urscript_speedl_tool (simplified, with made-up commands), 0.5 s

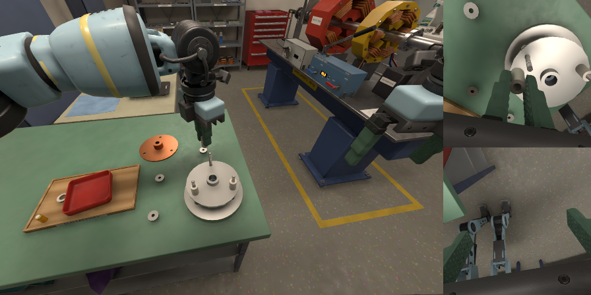R 292 217 197, 0 100 0, 100 0 3, 110. L -45 285 322, 1 100 0, 62 -1 -78, 16. Base. Camera 449, 0 70 71, 100 0 0

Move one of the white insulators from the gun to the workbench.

right: speedl(in_tool([0.000, 0.000, 0.000, 0.00, 0.00, 0.00]), a=5)
right: rq_move(0)
left: speedl(in_tool([-0.026, -0.191, 0.076, 0.00, 0.00, 0.00]), a=5)
left: rq_move(255)
set_base([0.000, 0.000, 0.000])
